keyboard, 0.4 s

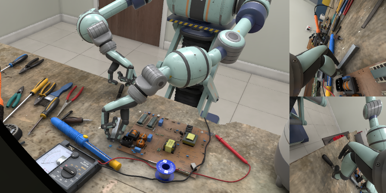R -49 609 963, -7 91 -42, 99 1 -14, 15, tips 17 26 106, 17 68 107, 6 43 74, -10 40 66. L -57 624 705, -7 87 -49, 99 0 -13, 3, tips 16 -32 124, 16 -58 125, 7 -44 68, -10 -42 61. Camera 1403, 4 56 83, 100 -7 0

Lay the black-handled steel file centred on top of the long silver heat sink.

R> f1 w1 L> x3 thumb 0 -3 0 index 0 2 0 middle 0 0 -2 ring 1 -1 -2
